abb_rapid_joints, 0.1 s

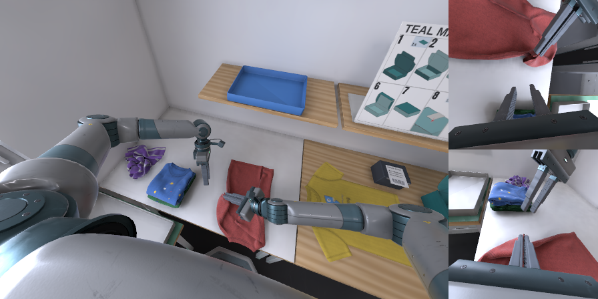R joints 51 28 -109 114 3 -32 50, 407 101 865, 22 75 -62, 96 -28 0, 4. L joints 57 44 -86 98 89 -81 -22, 453 220 877, -40 -17 -90, -87 -25 43, 36. Torso joints 877. Base. Head 18 52. Camera 127 24 1595, 58 19 -79, 31 -95 0
T_ROB_R: MoveAbsJ [51.3,27.9,-108.6,113.5,3.0,-31.9,50.3], vmax, fine, tool0;
T_ROB_R: g_MoveTo 3.9;
T_ROB_L: MoveAbsJ [57.0,44.2,-85.7,97.8,88.9,-80.5,-22.4], vmax, fine, tool0;
T_ROB_L: g_MoveTo 36.2;
Set_torso [876.9];
Set_base [0.0,0.0,0.0];
Set_head [18.1,52.1];

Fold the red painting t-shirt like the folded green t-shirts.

T_ROB_R: MoveAbsJ [52.4,28.3,-108.8,114.8,3.6,-32.5,50.5], vmax, fine, tool0;
T_ROB_R: g_MoveTo 5.8;
T_ROB_L: MoveAbsJ [56.6,43.3,-84.5,93.5,93.3,-81.7,-38.2], vmax, fine, tool0;
